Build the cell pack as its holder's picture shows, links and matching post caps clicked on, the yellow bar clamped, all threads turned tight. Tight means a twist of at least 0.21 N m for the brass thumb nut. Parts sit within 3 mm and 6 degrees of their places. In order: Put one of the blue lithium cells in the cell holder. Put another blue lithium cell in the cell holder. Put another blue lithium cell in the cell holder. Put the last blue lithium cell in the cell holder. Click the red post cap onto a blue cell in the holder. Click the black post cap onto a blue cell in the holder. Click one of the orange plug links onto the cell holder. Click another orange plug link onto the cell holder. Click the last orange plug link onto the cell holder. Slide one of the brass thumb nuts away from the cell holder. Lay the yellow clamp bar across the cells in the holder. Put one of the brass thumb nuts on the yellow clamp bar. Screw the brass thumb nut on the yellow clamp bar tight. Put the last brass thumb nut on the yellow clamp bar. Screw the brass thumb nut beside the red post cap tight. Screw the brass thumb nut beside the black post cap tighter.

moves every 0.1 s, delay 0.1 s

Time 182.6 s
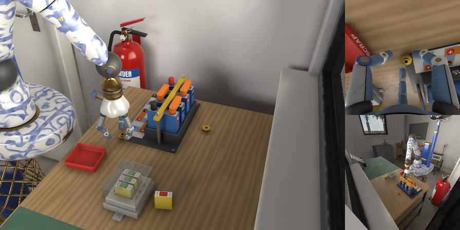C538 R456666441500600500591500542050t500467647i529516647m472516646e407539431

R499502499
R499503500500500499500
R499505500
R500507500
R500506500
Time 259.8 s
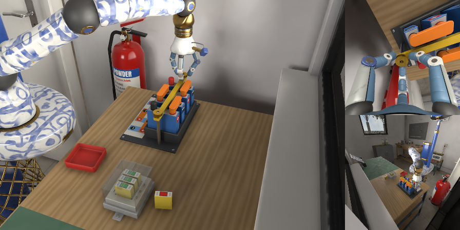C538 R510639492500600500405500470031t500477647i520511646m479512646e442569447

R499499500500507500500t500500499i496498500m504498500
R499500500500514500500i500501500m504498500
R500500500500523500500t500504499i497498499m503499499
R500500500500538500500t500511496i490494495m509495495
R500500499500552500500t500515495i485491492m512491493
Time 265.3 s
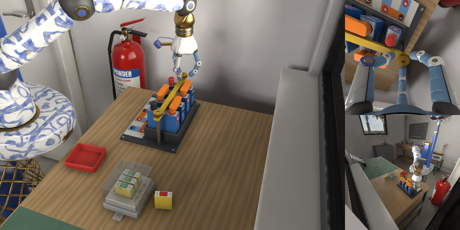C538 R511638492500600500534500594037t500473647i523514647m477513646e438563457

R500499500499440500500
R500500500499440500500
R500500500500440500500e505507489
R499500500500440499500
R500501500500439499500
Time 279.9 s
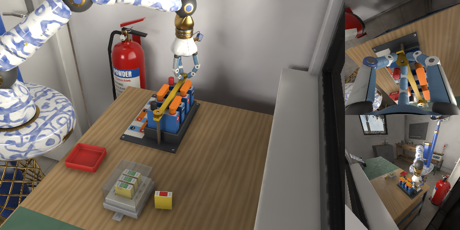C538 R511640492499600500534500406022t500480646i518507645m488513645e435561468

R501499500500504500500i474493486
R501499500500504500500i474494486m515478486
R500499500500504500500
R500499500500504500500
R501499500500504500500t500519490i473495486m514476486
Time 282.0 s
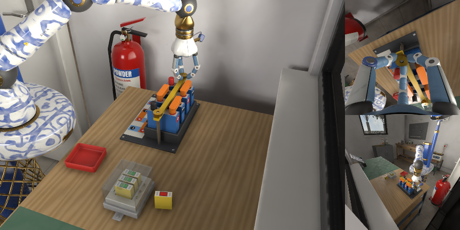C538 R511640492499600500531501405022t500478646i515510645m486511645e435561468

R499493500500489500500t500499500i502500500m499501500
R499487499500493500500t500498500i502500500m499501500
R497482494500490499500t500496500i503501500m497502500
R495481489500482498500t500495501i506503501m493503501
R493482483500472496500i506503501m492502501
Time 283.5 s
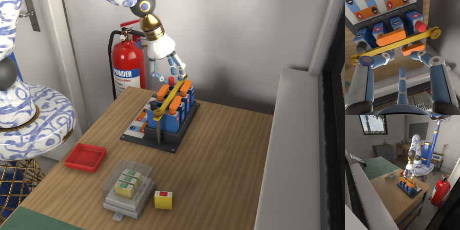C538 R501626464533594504582469549041t500471647i525514647m475514647e407536446

R491499475485458507500
R491500475486458511500
R492501475488457512500
R492502474490456512500
R492502474492456511500
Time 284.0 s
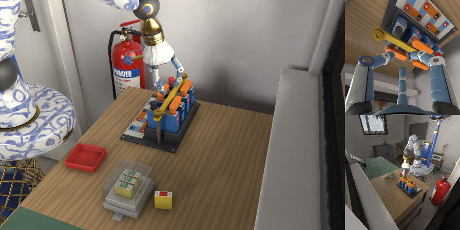C538 R496626451517599501523495597041t500471647i525514647m475514647e408538439

R491502474495456510500
R491503474496456509500
R492504478498462506500
R494505483499469504500
R496505489499479502500e500504488
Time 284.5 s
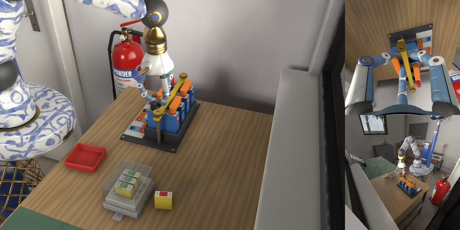C538 R491628438501600500450500587041t500471647i525514647m475514647e412542429

R498505494500488501500
R498504497500495500500
R499503499
R500502500
R500502500
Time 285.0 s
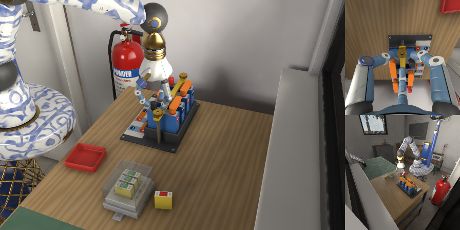C538 R490630435500600500437500577041t500471647i525514647m475514647e413543426

R500501500
hold
hold
R500506500m501500500
R501513500
R501518500
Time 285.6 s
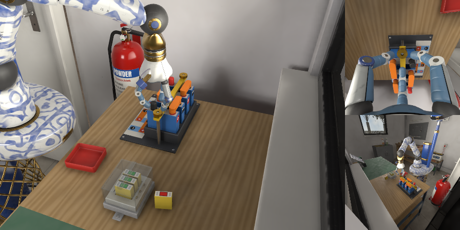C538 R490632435500600500437500577041t500471647i525514647m475514647e413544426

R501520500t500501500
R500516501
R500509501
R500504500
hold
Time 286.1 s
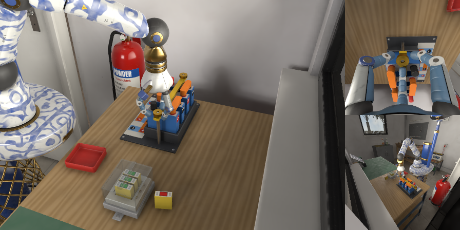C538 R490640436500600500437500577040t500472647i525514647m476514646e416546424

Rm499500501
hold
R499502500t500503500i497498500m500499501
R499500500499501501500t500508500i492496500m505496501
R500499499499503501500t500506500i495497500m504497501
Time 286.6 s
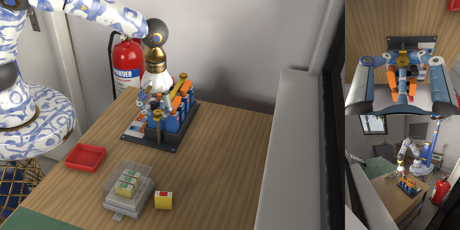C538 R490640436500600500437500578037t500474647i523513647m476514646e416546424

R500499499500505500500t500506498i492496497m508496498
R500499500500508500500t500511495i486492492m515492493
R500499500500514500500t500517491i478487486m521488487
R500499500500522500500t500514493i482489490m516491491
R499499500500538500500i482490490m514491492
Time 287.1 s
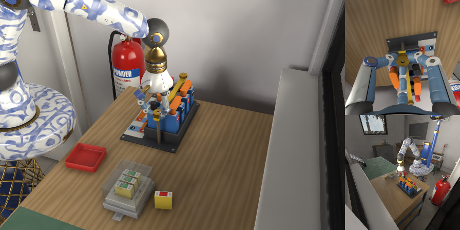C538 R490640435500600500452500587023t500480645i518509645m485510644e416546425

R499499500500552500500t500511495i484492492m510491494
R499499500501559500500
R499498501501559500500t500514493i481492490m513490492
R499499501501560501500t500516492i479491488m515489490
R499499501501558501500t500517492i478490488m516488490
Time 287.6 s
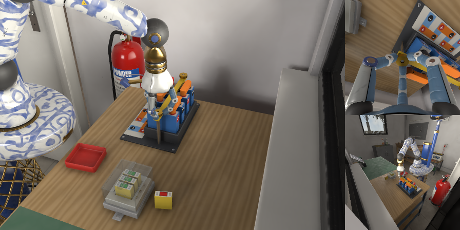C538 R491640435500600500544500590023t500480645i518509645m485510644e416544431

R499498502500545500500
R499498502500530500500
R499499502500523500500
R499499502500521500500
R499498503501516500500
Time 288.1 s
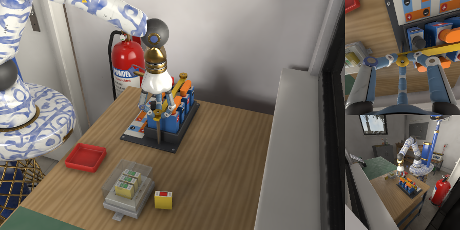C538 R490640435500600500591500542022t500480645i518509645m484509644e416543436

R500498503501511500500
R500499503500508500500
R500499503500507500500
R500498503500507500500
R500498503500508500500
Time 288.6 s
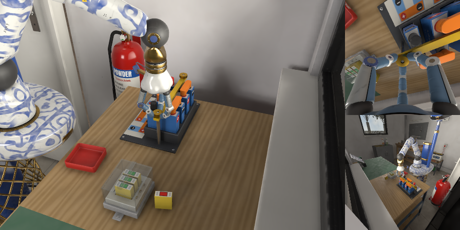C538 R490640435500600500597500525022t500480645i518509645m485510644e416543437

R500499503501508500500i478491488m516487489
R500499503501507500500
R500498503500507500500
R500498503500507499500
R500499503501508499500
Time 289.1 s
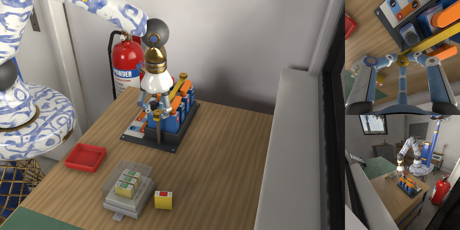C538 R490640435500600499599500512022t500480645i518509645m485510644e416543438

R500499503501508500500
R500499503500507500500i478492488m515486489
R500499503500507500500
R500500501500499500500
hold
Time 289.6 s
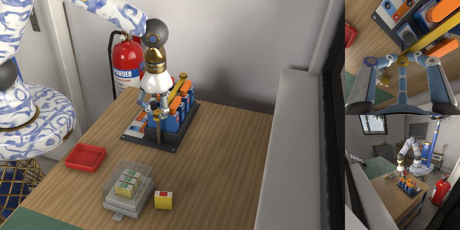C538 R490640435500600500600500500022t500480645i518509645m484509644e416542439

hold
hold
hold
R500499502500497500500t500513494i482493491m513490492
R500498503501494500500t500505498i493497497m505496497
R500498503501491500500t500499500i501500500m500501500
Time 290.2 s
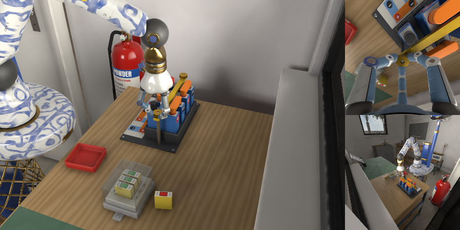C538 R490640435500600500600500506022t500480645i517509645m484508644e416543439

R500498503500489500500t500499500m500501500
R500498502500485500500t500498500i502500500m500501500
R500498502500483500500t500498500i502501500m500501500
R500499501500483500500t500497500i504502500m500502499
R500501501500485500500i503502500
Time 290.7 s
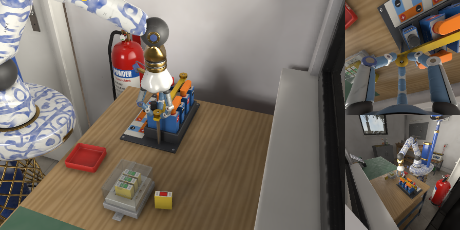C538 R490639436500600500595500530029t500477646i520510646m480510645e416543437

R500501500500491500500i502501500
hold
Rt500499500i501501501m499501501
Rt500498500m497502501
Rt500501501i499500501m499501502
R499500500500501500500t500507501i496499501m504498502
R499500500500502500500t500509500i496498500m507496501
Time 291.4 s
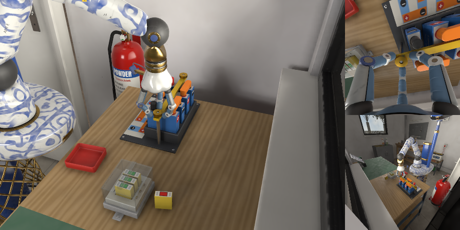C538 R490639436500600500592500540034t500475646i522512647m478512646e416543437

R500500500500503500500t500505500i495498500m504498500
R500500500500504500500t500500499i495497500m501500500
R500500500500507500500t500506497i494497497m507495496
R500500500500509500500t500515494i485492492m517489491
R500500500500512500500t500521490i479488486m524485485
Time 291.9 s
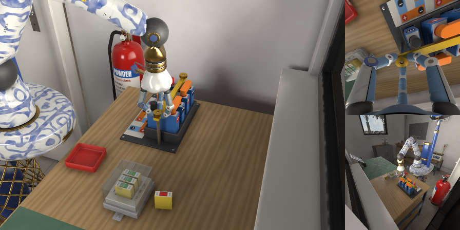C538 R490639435500600500595500532024t500479647i517509646m482511647e416543437

R500499500500515500500t500516492i484491490m518487489
R500499501500516500500t500517492i482490490m518485489
R500499501500516500500t500519491i479490488m519482487
R500499501501514499500t500521489i476490485m520480485
R500499502501511499500t500522488i474490484m520478484
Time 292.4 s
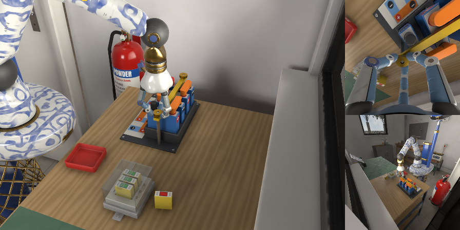C538 R490640435500600500600500506022t500481646i518507646m487514646e416543438

R500499502500509500500m519477484
R500499502500509500500t500522489i473491484m518477484
R500499502500507500500
R500499502500505500500i473492484m518475484
R500499502500504500500
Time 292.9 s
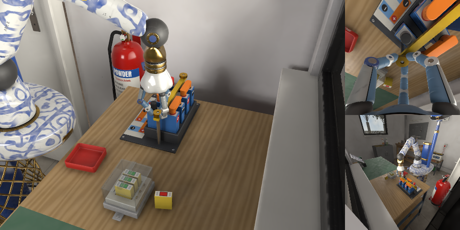C538 R490640435500600500600500491022t500481646i517507646m487514646e416542439

R500499502500504500500
R500499502500504500500i473492484m517474484
R500499502501503499500
R500499502501503499500
R500499502500504500500t501522488i473493484m517473483
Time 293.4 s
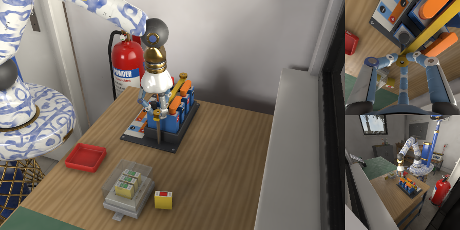C538 R490640435500600500599500486022t500481646i517508646m486513646e416542440

R500499502500504500500
R500499502500504500500
R500499501500504500500
R500499501500503500500t501522488i475492485m517472483
R500499502500503500500
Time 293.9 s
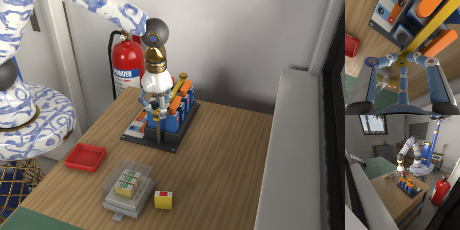C538 R490640435500600500598500480022t500480646i515509645m485512646e416542440

R500499502500504500500
R499499501501504499500
R499499501501504499500t501523488i476492486
R499499501500504500500
R500499502500504500500
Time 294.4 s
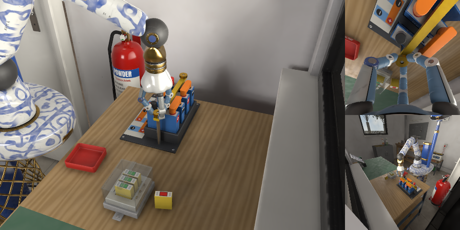C538 R490640435500600500597500475022t500480646i515509645m485512646e416542440

R500499502500504500500t501523488m517471482
R499499502500504500500
R499499502500504500500t501523488i477492487m516471482
R499499501501504500500
R499499501501504500500
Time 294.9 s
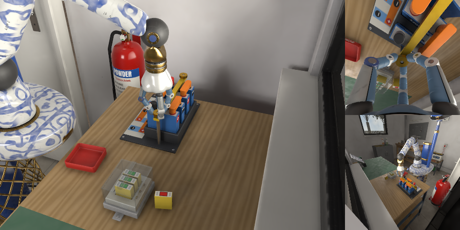C538 R490640435500600500595500470022t500480646i515509645m485512646e416542441

R499499502500504500500
R499499502500504500500
R499499502500504500500
R499499502500504500500
R499499502500504500500t501523488
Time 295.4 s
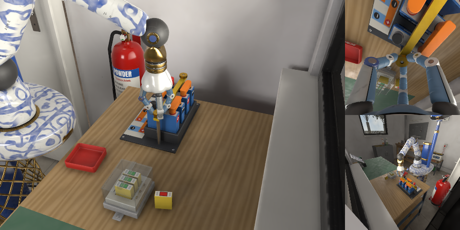C538 R490640435500600500594500465022t500480646i515509645m485512646e416542441

R500499500500500500500t501523488
Rt501523487
Rt501523487
Rt501523488
R499499501t501523488i478492488
R499499501500500500500t501519490i482493490m515477486
R499499501500496500500t500507497i493497497m507492496
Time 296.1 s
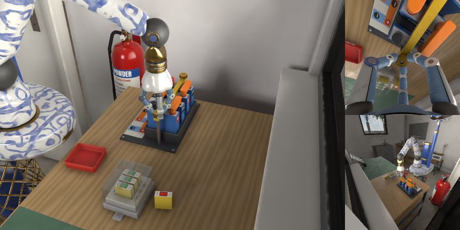C538 R490640435500600500594500465022t500480646i515509645m485511646e416542441

R499499501500491500500t500499500i501500500m499500500
R499499500500486500500t500499500i501501500m499500500
R499499500500483500500t500498500i501501500m499500500
R499494500500488500500t500498500i502500500m499500500
R499487499500496499500t500495500i504501500m496502500
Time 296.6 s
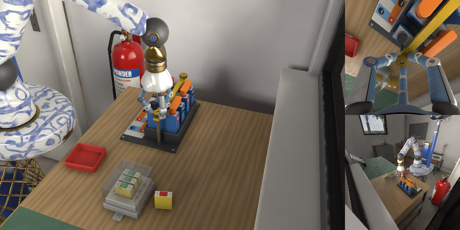C538 R490639435500600500599500484027t500478647i517511646m482512647e416542440

R495476499499502495500t500490500i511505500m489505499
R491465497499505491500t500486500i514508501m486507500
R483456494498508486500m489505500
R479450492498511482500
R477452492499511480500
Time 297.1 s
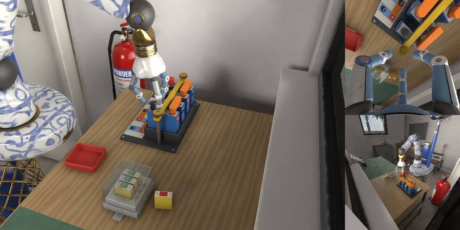C538 R487625434513599498597487482054t500464647i530518647m470518647e402535442

R479461493499510482500
R485473494500508487500i501500500m499500500
R490483496500505491500
R496492498
R499497500500501499500
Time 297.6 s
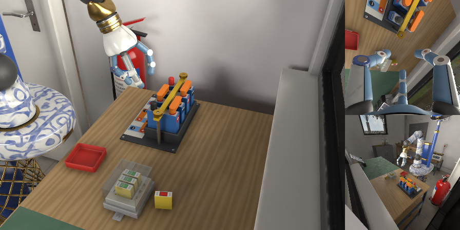C538 R478606430540591493585460467059t500462647i533519647m468519647e375528449

hold
R500500500
hold
hold
hold
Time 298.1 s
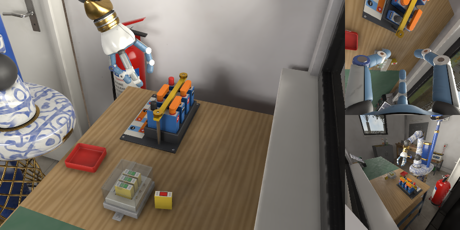C538 R478606430541591492585459466059t500462647i533519647m467519647e375528449

hold
hold
hold
hold
hold
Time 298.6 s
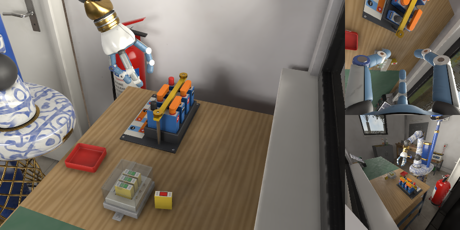C538 R478606430541591492585459466059t500462647i533519647m467519647e375528449

done
